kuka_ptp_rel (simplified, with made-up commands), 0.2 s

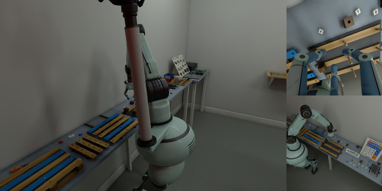R joints 40 31 109 4 33 98, 353 -316 904, 0 -5 -100, -78 -63 3, 50, tips 0 -33 146, 29 16 146, -29 16 147. Torso joints 291. Base. Camera -400 737 1433, 49 -79 -37, -86 -52 -2

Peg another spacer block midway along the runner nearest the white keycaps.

PTP_REL {A1 0.64, A2 2.52, A3 -5.29, A4 0.43, A5 3.07, A6 6.98}
GRIP(49.7)
